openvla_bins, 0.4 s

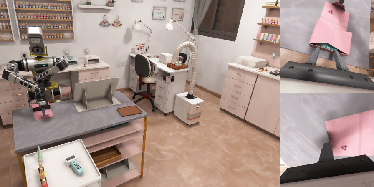R -792 174 1621, 7 97 22, -53 -15 83, 0. L -919 70 1815, 21 97 -16, -80 7 -60, 49. Base. Camera 898, 6 -91 -41

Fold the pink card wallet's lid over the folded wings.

132 134 123 140 126 136 0 128 128 128 128 128 128 113 128 128 128
